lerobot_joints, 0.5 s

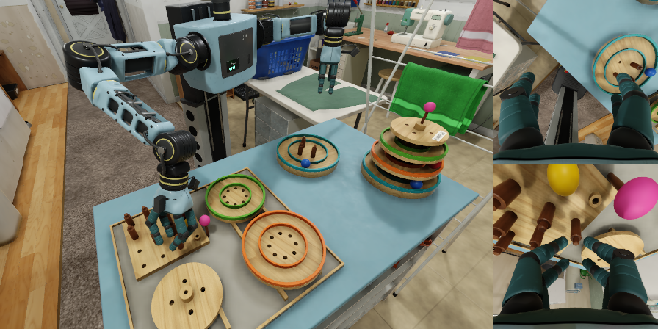R joints 21 101 -43 102 70 -65 1, 386 -603 79, 10 -40 -91, 97 24 1, 21, tips 19 -19 131, 19 19 131, -19 18 131, -19 -18 131. L joints 95 43 -79 110 -82 102 3, 425 136 223, 0 0 -100, 41 -91 0, 112, tips 19 66 131, 19 -66 131, -19 -66 131, -19 66 131. Torso joints 667. Base. Camera 728 -740 555, -48 61 -63, 80 60 -3
{"right_j1.pos": 21.5, "right_j2.pos": 101.3, "right_j3.pos": -42.8, "right_j4.pos": 101.8, "right_j5.pos": 70.2, "right_j6.pos": -65.4, "right_j7.pos": 1.2, "right_grip.pos": 19, "right_thumb_x.pos": 18.5, "right_thumb_y.pos": -18.5, "right_thumb_z.pos": 131.1, "right_index_x.pos": 18.6, "right_index_y.pos": 18.8, "right_index_z.pos": 131.4, "right_middle_x.pos": -18.6, "right_middle_y.pos": 18.3, "right_middle_z.pos": 130.6, "right_ring_x.pos": -18.6, "right_ring_y.pos": -18.1, "right_ring_z.pos": 130.6, "left_j1.pos": 94.7, "left_j2.pos": 42.9, "left_j3.pos": -79.2, "left_j4.pos": 110.4, "left_j5.pos": -81.9, "left_j6.pos": 101.9, "left_j7.pos": 2.6, "left_grip.pos": 100, "left_thumb_x.pos": 18.6, "left_thumb_y.pos": 66.1, "left_thumb_z.pos": 131.0, "left_index_x.pos": 18.6, "left_index_y.pos": -66.1, "left_index_z.pos": 131.0, "left_middle_x.pos": -18.6, "left_middle_y.pos": -66.1, "left_middle_z.pos": 131.0, "left_ring_x.pos": -18.6, "left_ring_y.pos": 66.1, "left_ring_z.pos": 131.0, "t1.pos": 666.6, "forward.pos": 0.0, "left.pos": 0.0, "turn_left.pos": 0.0}

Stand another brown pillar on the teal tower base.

{"right_j1.pos": 41.6, "right_j2.pos": 98.3, "right_j3.pos": -59.6, "right_j4.pos": 101.8, "right_j5.pos": 67.1, "right_j6.pos": -69.1, "right_j7.pos": -0.3, "right_grip.pos": 9, "right_thumb_x.pos": 18.5, "right_thumb_y.pos": -13.5, "right_thumb_z.pos": 131.1, "right_index_x.pos": 18.6, "right_index_y.pos": 12.8, "right_index_z.pos": 131.4, "right_middle_x.pos": -18.6, "right_middle_y.pos": 14.8, "right_middle_z.pos": 131.6, "right_ring_x.pos": -18.6, "right_ring_y.pos": -14.6, "right_ring_z.pos": 131.6, "left_j1.pos": 94.6, "left_j2.pos": 43.0, "left_j3.pos": -79.3, "left_j4.pos": 110.4, "left_j5.pos": -82.0, "left_j6.pos": 101.8, "left_j7.pos": 2.6, "left_grip.pos": 100, "left_thumb_x.pos": 18.6, "left_thumb_y.pos": 66.1, "left_thumb_z.pos": 131.0, "left_index_x.pos": 18.6, "left_index_y.pos": -66.1, "left_index_z.pos": 131.0, "left_middle_x.pos": -18.6, "left_middle_y.pos": -66.1, "left_middle_z.pos": 131.0, "left_ring_x.pos": -18.6, "left_ring_y.pos": 66.1, "left_ring_z.pos": 131.0, "t1.pos": 667.7, "forward.pos": 0.0, "left.pos": 0.0, "turn_left.pos": 0.0}
